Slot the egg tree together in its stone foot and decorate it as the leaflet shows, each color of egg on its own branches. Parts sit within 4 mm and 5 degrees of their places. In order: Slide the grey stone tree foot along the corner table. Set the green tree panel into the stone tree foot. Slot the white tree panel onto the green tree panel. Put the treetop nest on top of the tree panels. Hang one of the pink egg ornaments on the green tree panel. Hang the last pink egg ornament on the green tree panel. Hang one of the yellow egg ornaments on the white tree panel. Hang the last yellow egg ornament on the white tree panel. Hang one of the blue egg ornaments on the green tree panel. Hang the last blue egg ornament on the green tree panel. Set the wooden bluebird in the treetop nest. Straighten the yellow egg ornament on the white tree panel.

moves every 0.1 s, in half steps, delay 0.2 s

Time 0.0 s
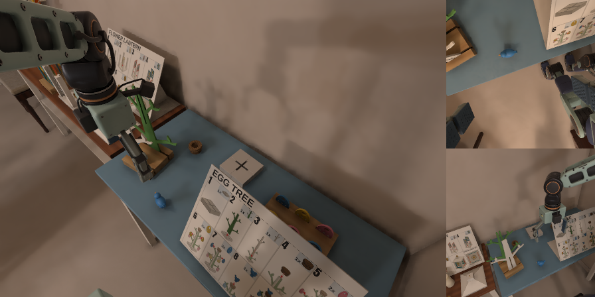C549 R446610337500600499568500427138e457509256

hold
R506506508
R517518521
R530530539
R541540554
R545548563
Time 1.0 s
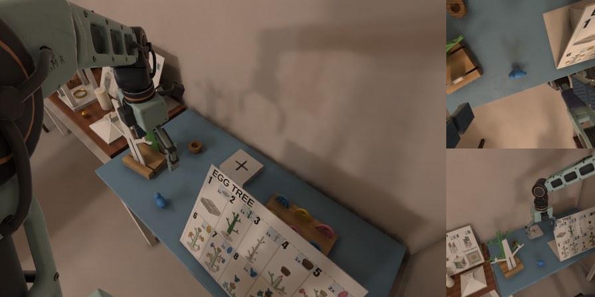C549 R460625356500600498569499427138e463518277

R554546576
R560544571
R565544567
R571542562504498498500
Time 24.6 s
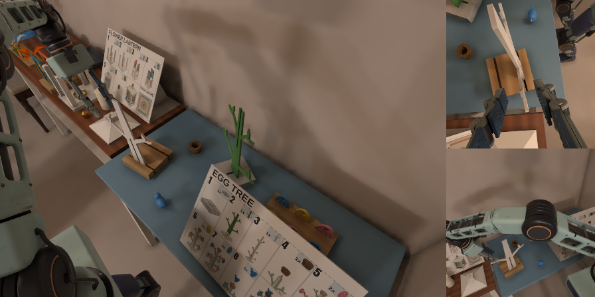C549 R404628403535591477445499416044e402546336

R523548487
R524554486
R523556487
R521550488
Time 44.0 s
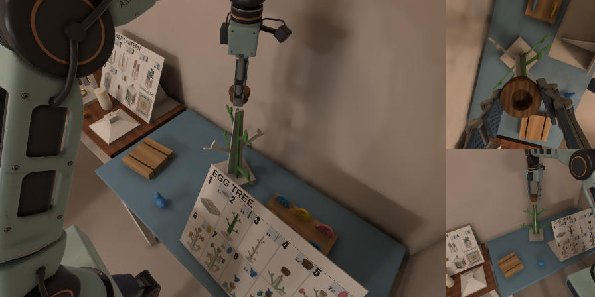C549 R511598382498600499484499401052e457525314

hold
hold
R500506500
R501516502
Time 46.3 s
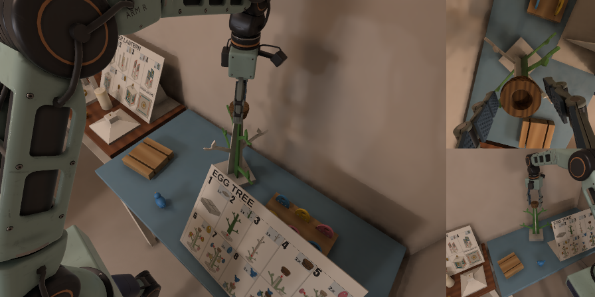C549 R511609382498600500484500401072e457525314

R503434496499502498500
R511426490499504498460
R535456470499510494460
R562498449498514490460
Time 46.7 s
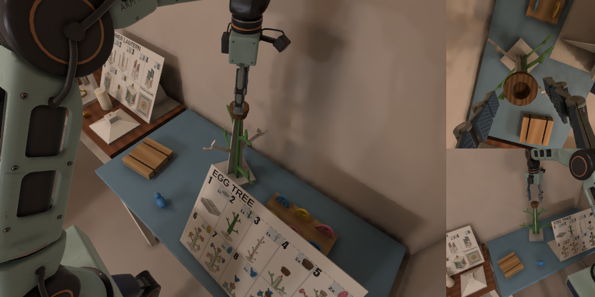C549 R512596381499600500483500401071e457524313

R571530440498516490468
R571548440498516490500
R569556441497518488500
R568558443496518486500
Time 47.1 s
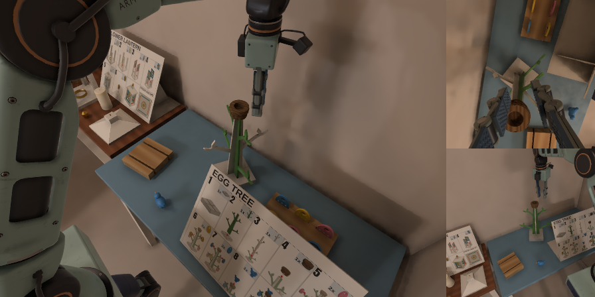C549 R524599371505600499473500404030e458523310

R567558444494518487500
R567558444494518487500
R566558442494518487500
R564556443496518486500
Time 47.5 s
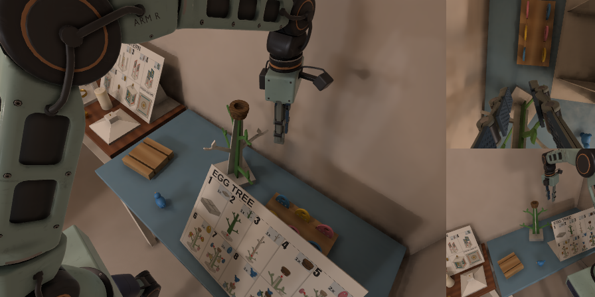C549 R540614357515599493459499409030e462524310

R565558445494518487500
R565562445494516487500
R566564447495516489500
R561564447495516489500
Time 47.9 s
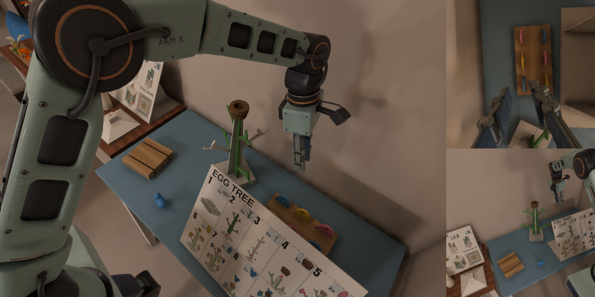C549 R554627344522597486447500415030e467529313

R560570449494514492500
R556576454494512492500
R549580459496510491500
R541582465497508493500
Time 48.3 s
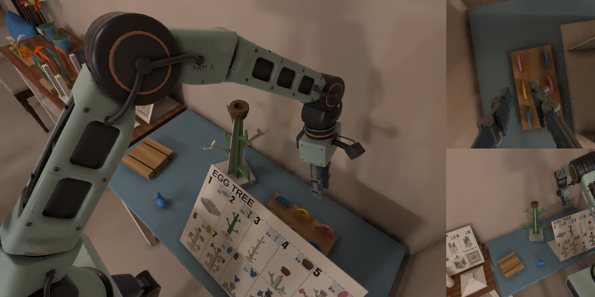C549 R566640334525595480439499421030e474535316

R528578476497506495500
R518570487498506496500
R506554495498504496500
R502538499
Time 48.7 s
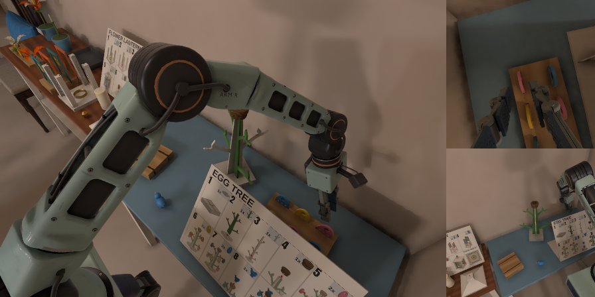C549 R574659327527593475434500425030e483548321

R500520500
hold
hold
hold
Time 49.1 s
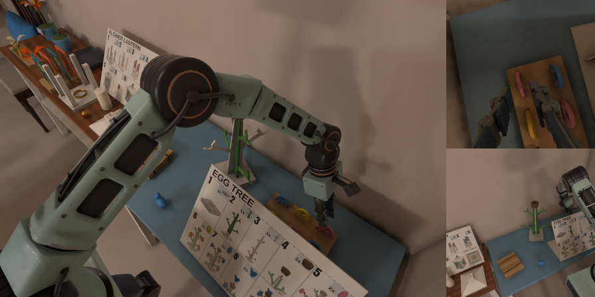C549 R574664327528593475433500426030e484551323

R499512503504500503500
R498526505505500506500
R498540505
R500548504502500504500
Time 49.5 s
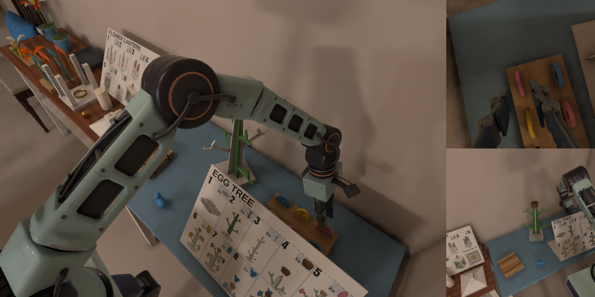C549 R574665327527593476433500426030e484551322

R499546503
R500542500500500500494
R498532501
R501522502
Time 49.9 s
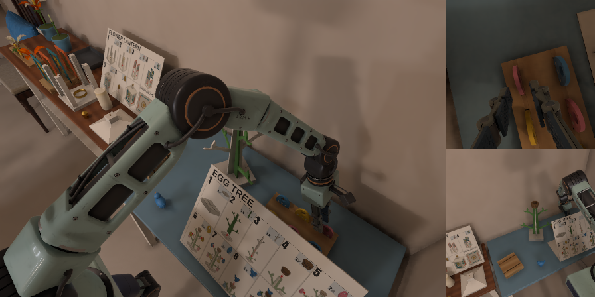C549 R574675328525594477433499426030e488557323

R501512502
hold
hold
R500498500500500500476
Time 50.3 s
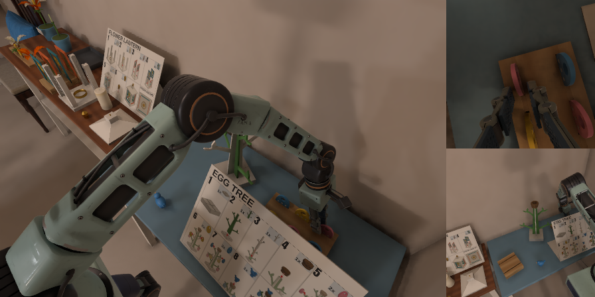C549 R574679328525594477433499426024e489560324

hold
hold
hold
hold
hold
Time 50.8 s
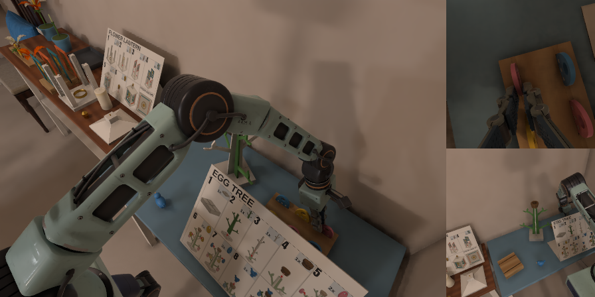C549 R574679328525594477433499426006e489560324

hold
hold
R499478498
R500452500
